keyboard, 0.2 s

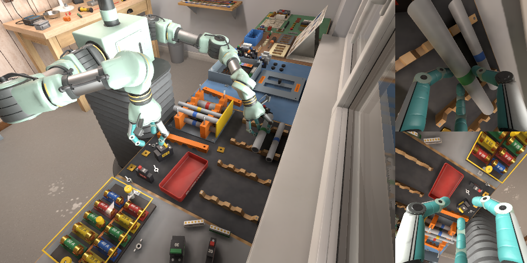R -161 482 463, 0 100 0, -88 0 48, 50, tips 0 -33 147, 28 16 147, -29 17 147. L 261 686 687, 40 89 -22, 79 -45 -42, 36, tips 0 31 147, 20 -13 145, -20 -13 145. Base. Camera 1492, -3 70 71, 100 4 0

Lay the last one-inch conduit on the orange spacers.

L> a9 r46 w5 q3 j1 x15 index 1 1 1 middle -1 0 1
